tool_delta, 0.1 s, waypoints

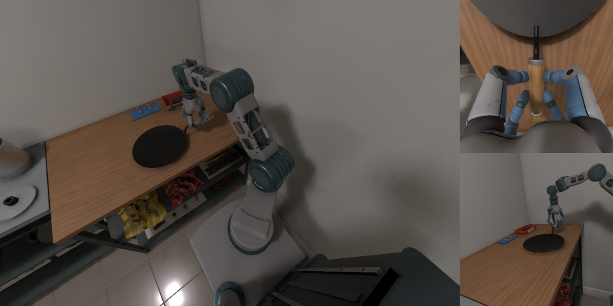R -166 588 625, 5 100 2, 27 -3 96, 39, tips 0 -29 156, 29 0 156, 0 29 157, -29 0 156. Base. Camera 661, 0 81 59, 100 0 0

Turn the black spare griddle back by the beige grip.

R501541501499501489486t500515493i475500487m500473486r526500487 B500500500
